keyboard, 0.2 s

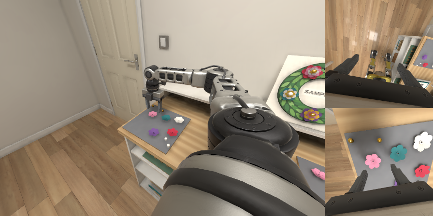R -50 375 529, 0 100 0, 88 0 -47, 66. L -349 53 20, 0 100 0, 56 0 83, 110. Base. Head -56 35. Camera 447, 0 57 82, 100 0 0

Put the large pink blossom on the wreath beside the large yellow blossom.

B 15 0 0.0
